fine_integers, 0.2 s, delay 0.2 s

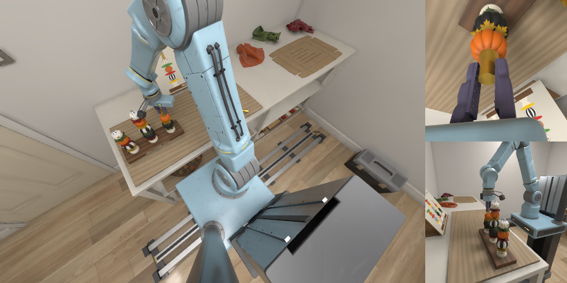R 475 94 190, 0 0 -100, 66 75 0, 17. Camera -8 148 701, 37 -27 -89, -58 -81 0
47487,9447,19029,11163,29328,48,1673

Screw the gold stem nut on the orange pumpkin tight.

47413,9502,19029,11011,29392,40,2689
